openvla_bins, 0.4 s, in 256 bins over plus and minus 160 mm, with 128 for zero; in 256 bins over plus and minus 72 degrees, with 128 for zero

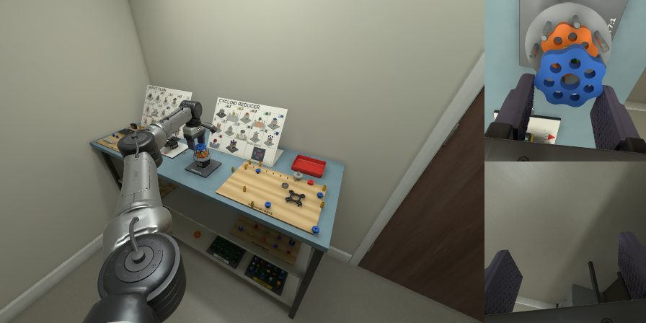R 261 519 -235, 0 82 57, 10 57 -81, 94. L -221 -83 905, 0 82 57, -49 50 -72, 56. Base. Head 84 35. Camera 583, 0 -82 -57

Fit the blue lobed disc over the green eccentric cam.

128 128 128 128 128 128 255 128 129 129 128 128 128 139 128 128 128 128 128
